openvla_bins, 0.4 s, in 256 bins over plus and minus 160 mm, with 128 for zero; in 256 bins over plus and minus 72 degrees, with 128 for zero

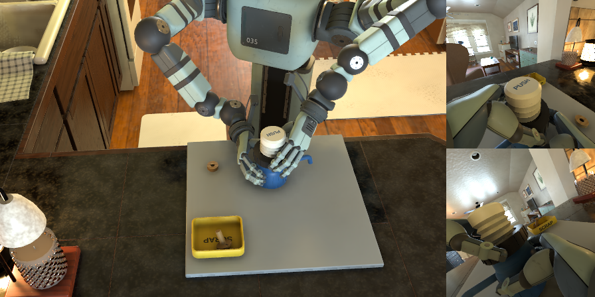R 115 41 1152, 81 50 -31, -57 57 -59, 73, tips 13 -3 105, 17 83 105, 3 81 106, -11 81 103. L 115 7 1120, -67 51 54, 4 -70 72, 80, tips 15 3 104, 19 -92 103, 3 -86 106, -12 -102 97. Base. Camera 1799, -3 -72 -69

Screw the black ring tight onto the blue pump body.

128 128 128 128 128 128 184 128 128 128 128 128 128 128 128 128 128 128 128 127 128 128 130 180 178 206 128 128 128 128 128 128 128 128 128 128 128 128 128 128 128
